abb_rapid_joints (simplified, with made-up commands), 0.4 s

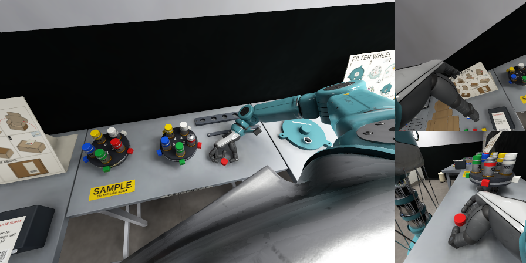R joints 48 62 -89 80 142 -60 -65, 276 -271 0, -61 35 -72, 49 87 1, 27, tips 16 18 107, 16 76 108, 6 43 70. L joints 108 58 -49 97 80 -112 33, 446 351 529, 0 0 -100, -100 0 0, 96, tips 15 12 123, 21 -106 124, 4 -106 125. Torso joints 394. Base. Head -31 54. Camera 104 -38 591, 51 -31 -81, -52 -85 0
T_ROB_R: MoveAbsJ [47.7,62.0,-89.2,79.9,141.5,-59.8,-65.4], v10, fine, tool0;
T_ROB_R: g_MoveTo 26.5;
T_ROB_R: Set_thumb [15.9,17.7,107.0];
T_ROB_R: Set_index [16.2,75.6,108.0];
T_ROB_R: Set_middle [6.2,42.8,69.6];
T_ROB_L: MoveAbsJ [107.5,57.7,-49.1,97.0,79.8,-111.9,33.0], v10, fine, tool0;
T_ROB_L: g_MoveTo 96.0;
T_ROB_L: Set_thumb [15.1,12.0,123.1];
T_ROB_L: Set_index [21.2,-105.7,124.2];
T_ROB_L: Set_middle [4.1,-106.2,125.3];
Set_torso [393.5];
Set_base [0.0,0.0,0.0];
Set_head [-31.3,53.8];

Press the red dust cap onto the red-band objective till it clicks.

T_ROB_R: MoveAbsJ [47.9,62.4,-89.1,80.6,141.4,-59.8,-65.0], v10, fine, tool0;
T_ROB_R: g_MoveTo 27.3;
T_ROB_R: Set_thumb [16.1,17.8,107.1];
T_ROB_R: Set_index [15.5,76.1,107.8];
T_ROB_R: Set_middle [6.2,43.7,73.9];
Set_base [-0.2,-0.1,0.0];
Set_head [-31.1,53.8];
